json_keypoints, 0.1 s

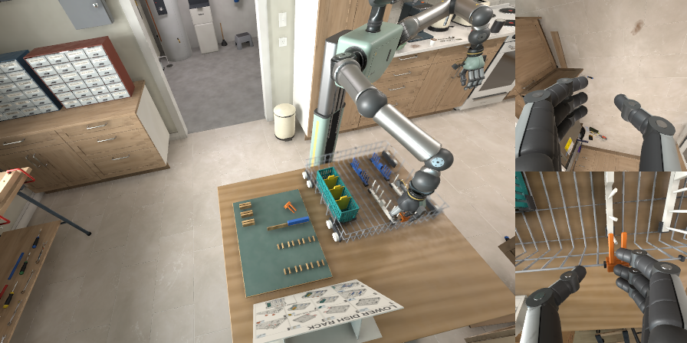R 625 -502 132, 2 2 -100, 46 89 2, 36, tips 0 -30 145, 23 28 146, 0 24 145, -23 28 147. L 469 344 300, 29 1 -96, -73 64 -21, 35, tips 0 27 145, 23 -26 146, 0 -26 146, -23 -26 147. Base. Camera 664 -1205 1014, -55 37 -75, 65 76 -10
{"right": {"points": [623.3, -504.0, 251.7, 612.2, -526.9, 131.0, 638.2, -476.7, 132.4], "thumb": [0.0, -29.8, 145.5], "index": [23.0, 28.0, 146.2], "middle": [0.0, 24.4, 144.8], "ring": [-23.0, 27.7, 146.7]}, "left": {"points": [435.1, 343.4, 415.0, 449.0, 362.0, 294.0, 489.7, 326.2, 305.9], "thumb": [0.0, 27.2, 145.0], "index": [23.0, -26.0, 146.3], "middle": [0.0, -26.0, 146.3], "ring": [-23.0, -25.9, 146.5]}, "base": [0.0, 0.0, 0.000]}

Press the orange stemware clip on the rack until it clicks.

{"right": {"points": [624.6, -505.6, 261.9, 608.8, -535.3, 141.8, 640.6, -474.6, 142.1], "thumb": [0.0, -29.9, 145.4], "index": [23.0, 28.2, 146.2], "middle": [0.0, 36.7, 150.6], "ring": [-23.0, 27.7, 146.6]}, "left": {"points": [437.6, 341.0, 415.2, 451.2, 359.7, 294.2, 492.2, 323.7, 306.1], "thumb": [0.0, 27.6, 145.2], "index": [23.0, -26.3, 146.3], "middle": [0.0, -26.4, 146.4], "ring": [-23.0, -25.6, 146.6]}, "base": [-0.1, -0.2, 0.000]}
